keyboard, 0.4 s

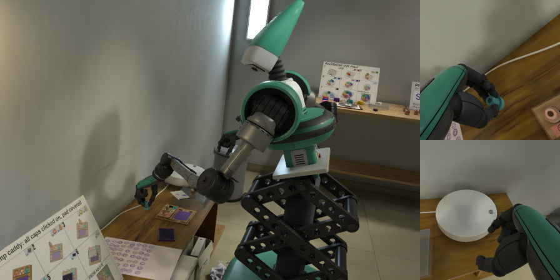R 129 625 2022, -32 90 -29, -66 1 75, 28, tips 15 17 124, 15 77 125, 6 43 74, -10 41 66, -22 39 59. L -184 745 1604, 5 100 -3, 96 -6 -28, 8, tips 16 -37 123, 24 -60 125, 6 -59 125, -10 -43 56, -22 -42 51. Base. Camera 831, 3 27 96, 100 -10 0

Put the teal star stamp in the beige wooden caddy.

L> d51 f2 w74 k1 q1 l1 x8 thumb -1 2 1 index 1 -1 0 middle -1 -1 1
